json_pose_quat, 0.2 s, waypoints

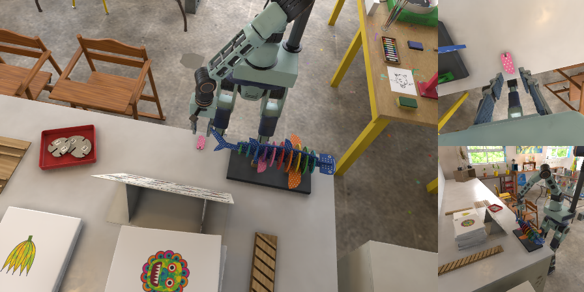R 377 -190 64, 0 0 -100, 0 -100 0, 44. Base. Camera 1120 -94 1100, -55 -1 -83, -15 98 9
{"arm": {"position": [0.377, -0.190, 0.064], "rotation": [0.002, 1.000, -0.002, 0.002], "gripper": 0.044}, "base": [0.000, 0.000, 0.000]}

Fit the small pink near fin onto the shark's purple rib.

{"arm": {"position": [0.377, -0.190, 0.060], "rotation": [0.003, 1.000, -0.002, 0.003]}, "base": [0.000, 0.001, 0.000]}
